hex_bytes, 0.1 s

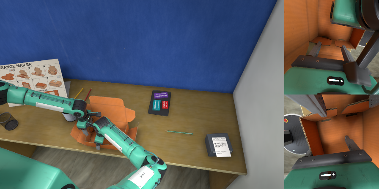R -296 1078 566, -24 97 7, 17 -3 98, 89. L -363 1014 618, 0 100 3, -17 2 -98, 71. Base. Camera 1094, -3 76 65, 100 4 0

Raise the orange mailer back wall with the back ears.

8008008008008008002FE800800800800800800594800800800
